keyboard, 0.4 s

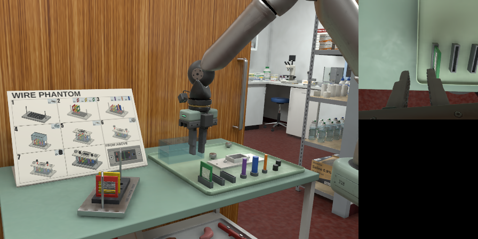R 62 261 883, -1 100 0, 78 0 62, 24. Base. Camera 1242, 1 19 98, 100 -4 0

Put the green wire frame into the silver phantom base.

> d28 f19 w15 e6
